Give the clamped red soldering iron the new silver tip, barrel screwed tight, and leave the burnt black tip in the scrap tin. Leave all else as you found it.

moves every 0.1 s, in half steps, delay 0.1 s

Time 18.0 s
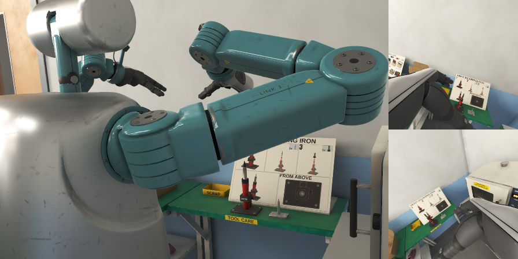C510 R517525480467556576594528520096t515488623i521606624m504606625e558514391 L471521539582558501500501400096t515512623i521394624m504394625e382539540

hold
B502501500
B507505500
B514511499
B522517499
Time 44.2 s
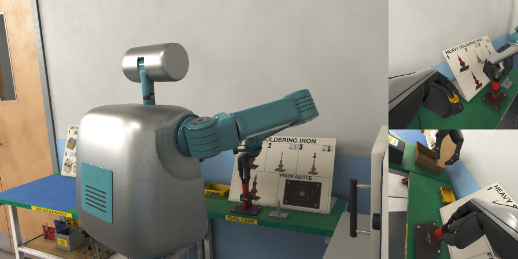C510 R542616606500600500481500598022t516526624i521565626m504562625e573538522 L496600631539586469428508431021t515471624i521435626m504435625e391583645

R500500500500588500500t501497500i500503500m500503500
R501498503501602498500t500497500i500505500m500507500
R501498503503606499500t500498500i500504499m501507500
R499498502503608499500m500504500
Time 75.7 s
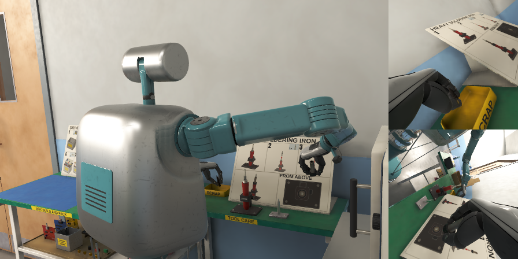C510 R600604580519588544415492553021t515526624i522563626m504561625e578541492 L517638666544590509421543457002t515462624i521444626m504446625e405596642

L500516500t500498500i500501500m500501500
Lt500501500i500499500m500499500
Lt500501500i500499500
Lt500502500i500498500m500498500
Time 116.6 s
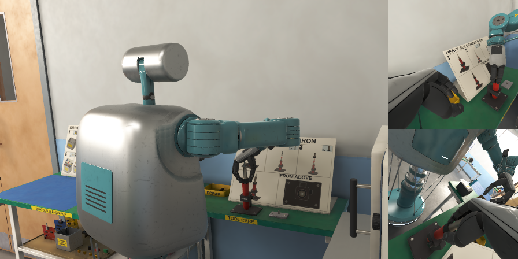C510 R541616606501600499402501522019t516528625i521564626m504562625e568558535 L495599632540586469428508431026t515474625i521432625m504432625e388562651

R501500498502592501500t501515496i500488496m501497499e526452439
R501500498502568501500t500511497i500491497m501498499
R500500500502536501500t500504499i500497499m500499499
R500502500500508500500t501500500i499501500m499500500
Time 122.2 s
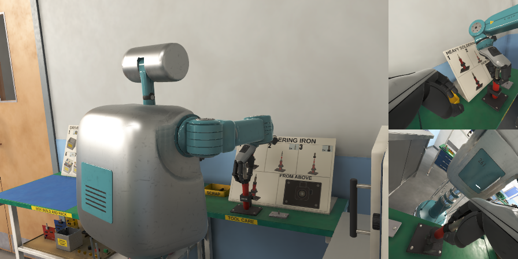C510 R541617606501600500416501446019t514529624i521565625m504562625e551558555 L495599632540586469428508431026t515474625i521432625m504432625e388562651

R501500498502608501500
R501500498502608501500
R500500500502606501500
R500500500502590501500t506519494
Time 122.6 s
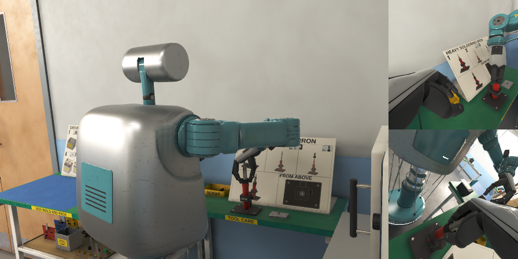C510 R541617606501600499402501521019t513529624i521564625m504563625e568558535 L495599632540586469428508431026t515474625i521432625m504432625e388562651

R501500503502572501500
R503500503502562501500t509519495
R503500503503556499500t507514496i499492497m500495498e510460474
R503500503503536499500t503505499i499497499m500498499
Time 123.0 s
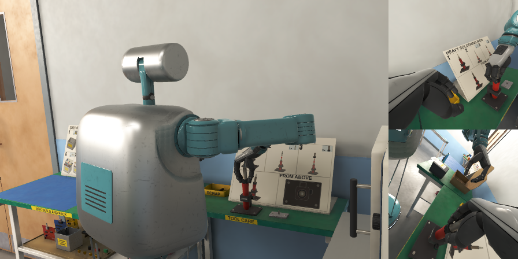C510 R541617605500600499429501570019t511529624i522563625m504564625e574554523 L495599632540586469428508431026t515474625i521432625m504432625e388562651

Rt501500500i500501500m500500499
Rt501499500i500501500m500502500
R500500500500498500500t500499500i500502500m500503501
R500500500500482500500t500498500i500502500m500503501
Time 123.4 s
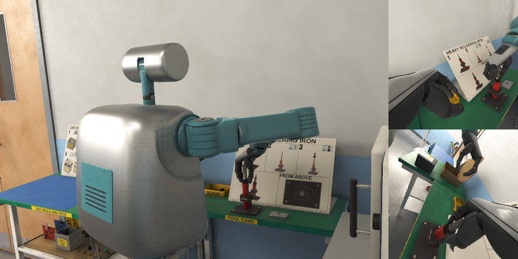C510 R541617606500600500441500581022t510528624i522565625m504564625e575550521 L495599632540586469428508431026t515474625i521432625m504432625e388562651

R500500500500460500500t501495500i500505500m500506500
R500500500500438500500t503495500
R500500500500424500500t505504501i499497500m500496500
R500500500500428500500m500495500
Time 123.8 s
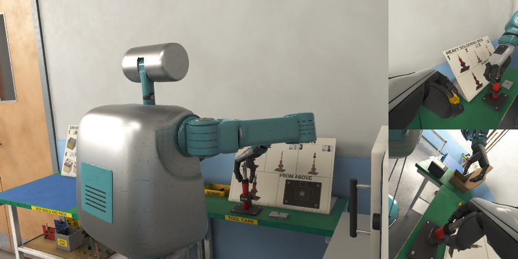C510 R542617606500600500422500562032t511523624i522570625m504570625e573555524 L495599632540586469428508431026t515474625i521432625m504432625e388562651

R500500500500444500500t502506500m500495500
R498500499501470498500t501501500i500497500m500495500
R498500499501490498500i500499500m500495500
R500500500m500497500
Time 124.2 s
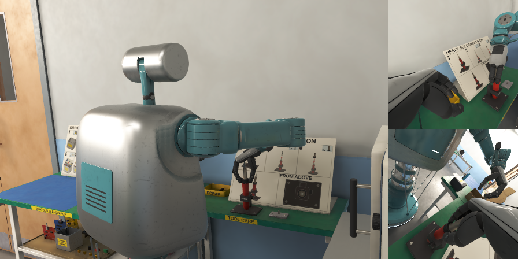C510 R541617606500600500404500527023t515527625i521566626m504564625e569558533 L495599632540586469428508431026t515474625i521432625m504432625e388562651

Rt500509498i500495499m501499499
Rt501516496i500491498m501497498
hold
Rt501515496i499491497m500495498
Rt501515496
R500500500500502500500t501518495i499489497m500494498
R500500500500512500500t502521493i500487496m500493497
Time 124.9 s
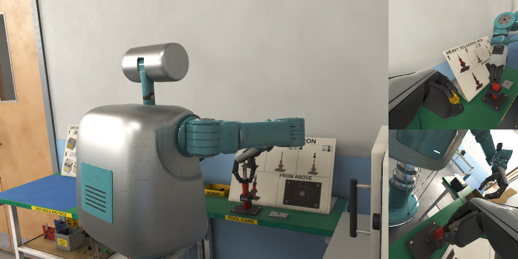C510 R541617606500600500404500526020t515528625i521565625m504563625e569558533 L495599632540586469428508431026t515474625i521432625m504432625e388562651

R500500500500524500500t502522492i500486495
R500500500500530500500t503523492
R500500500500530500500i499485495m501493497
R499500502500530500500
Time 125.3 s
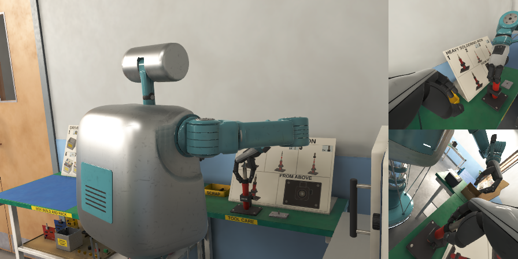C510 R541617606500600500409500542019t514529624i522564625m504563625e571557530 L495599632540586469428508431026t515474625i521432625m504432625e388562651

R499500502500532500500t504519495i498488497m501494498
R500500500500532500500t506522493i498487496m500493497
R502500501502532501500t507525492i498486495m500491497
R503500503500530500500t509527490i498485494m500490496
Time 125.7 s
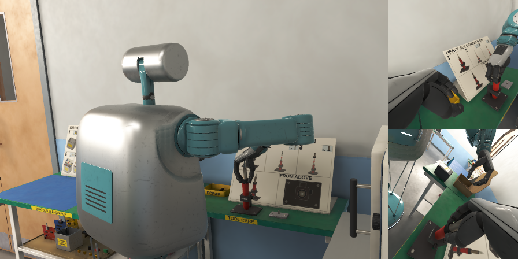C510 R541617605500600500421500561019t511529624i522562625m504563625e573555525 L495599632540586469428508431026t515474625i521432625m504432625e388562651

R503500503500532500500t510527490
R503500503500532500500t512527490
R505498504502530501500
R505498504503520499500
